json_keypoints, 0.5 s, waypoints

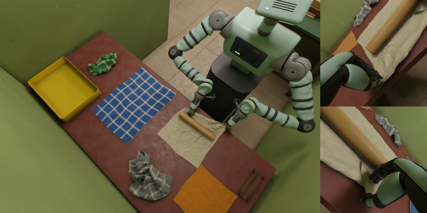R 415 -51 17, 6 0 -100, 100 5 6, 36, tips 12 15 104, 18 64 105, 3 64 105. L 351 181 44, 0 0 -100, -100 0 0, 0, tips 12 -37 104, 18 -40 105, 3 -36 105. Base. Camera 927 111 1178, -30 -27 -91, -68 73 1
{"right": {"points": [408.0, -51.3, 136.9, 386.5, -52.8, 15.6, 442.7, -49.8, 18.7], "thumb": [12.3, 15.1, 104.3], "index": [17.7, 63.9, 105.4], "middle": [3.4, 64.1, 105.1]}, "left": {"points": [351.0, 181.0, 164.4, 341.4, 180.7, 44.3, 361.4, 180.7, 44.4], "thumb": [11.6, -37.4, 103.7], "index": [17.9, -40.0, 104.8], "middle": [3.2, -36.5, 104.6]}, "base": [0.0, 0.0, 0.000]}

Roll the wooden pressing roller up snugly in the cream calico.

{"right": {"points": [408.5, -50.7, 132.9, 387.3, -52.3, 11.5, 443.1, -49.2, 14.7], "thumb": [12.2, 15.0, 104.2], "index": [18.3, 63.6, 105.2], "middle": [3.5, 64.2, 105.0]}, "left": {"points": [351.1, 181.0, 164.3, 341.4, 180.7, 44.3, 361.4, 180.7, 44.4], "thumb": [18.0, -70.9, 82.5], "index": [14.4, -16.6, 90.4], "middle": [5.4, -25.5, 97.3]}, "base": [0.1, 0.0, 0.000]}
